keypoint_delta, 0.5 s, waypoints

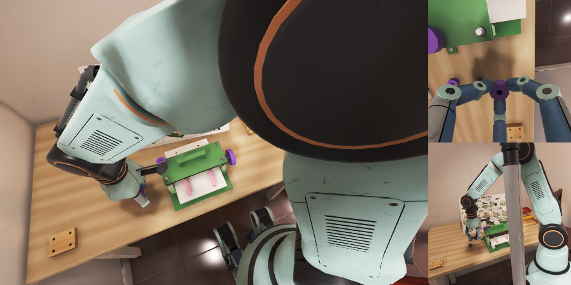R -202 523 147, 0 100 0, -28 0 -96, 21, tips 0 -19 146, 17 8 145, -16 10 146. Base. Head -22 60. Camera 642, 0 87 50, 100 0 0

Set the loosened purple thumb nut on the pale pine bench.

R461577479514501463484501535t501511495i486491493m512492494 B500500500 E500499
